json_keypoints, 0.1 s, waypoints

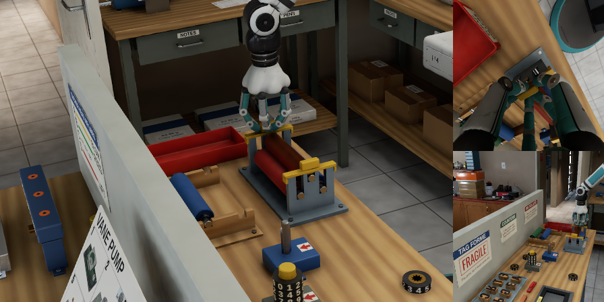R 569 -103 122, -1 0 -100, -1 100 0, 9, tips 0 -13 145, 23 -7 147, 6 11 144, -6 11 145, -26 -7 147. Base. Camera 1151 1349 844, -28 -85 -45, -93 35 -8
{"arm": {"points": [570.1, -102.2, 241.8, 569.3, -117.2, 121.9, 569.1, -87.8, 121.8], "thumb": [0.0, -12.7, 144.7], "index": [23.0, -6.6, 147.4], "middle": [6.5, 11.0, 144.2], "ring": [-6.2, 10.9, 144.9], "little": [-26.3, -7.2, 146.8]}, "base": [0.0, 0.0, 0.000]}

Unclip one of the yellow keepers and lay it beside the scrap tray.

{"arm": {"points": [569.3, -102.7, 242.0, 570.2, -126.0, 121.9, 569.4, -78.5, 122.1], "thumb": [0.0, 15.6, 122.4], "index": [-23.4, 7.0, 107.0], "middle": [-13.0, -20.1, 110.9], "ring": [14.4, -21.3, 109.4], "little": [20.1, 4.3, 109.5]}, "base": [-0.7, 0.1, 0.000]}
